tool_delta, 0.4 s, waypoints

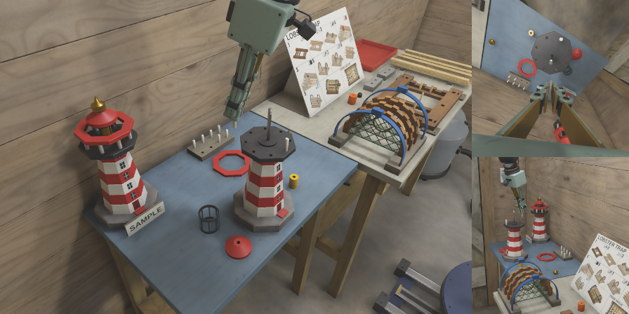R -2 368 602, -26 96 11, -36 1 -93, 6. Camera 664, 0 64 77, 100 0 0

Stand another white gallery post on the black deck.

R554551446491501468494
